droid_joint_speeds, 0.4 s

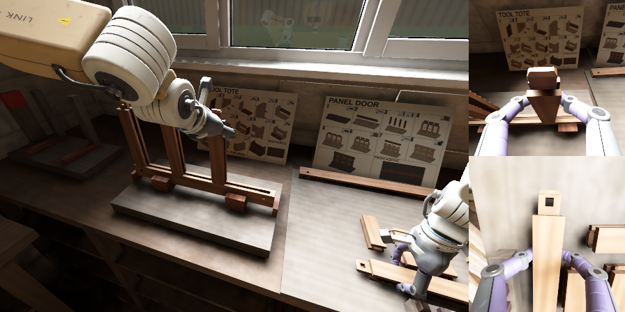R joints 108 25 -121 88 -66 15 151, 443 -251 30, 0 0 -100, 100 3 0, 31, tips 0 -24 145, 0 24 146. L joints 138 28 -115 120 -71 -18 -88, 515 225 277, 78 5 -62, 5 -100 -1, 28, tips 0 21 145, 0 -24 145. Torso joints 449. Base. Head 20 34. Camera 109 30 517, 77 28 -57, 34 -94 0

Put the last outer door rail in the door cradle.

[0.03, 0.01, 0.01, 0.02, -0.03, 0.02, 0.00, 0.87, 0.000, 0.000, 0.000, 0.000, 0.000, 0.000, 0.00, 0.00, 0.00, 0.01, -0.01, -0.02, 0.01, 0.89, 0.000, 0.038, 0.024, 0.000, -0.050, 0.042, 0.001, 0.000, 0.000, 0.000, 0.00, 0.00]
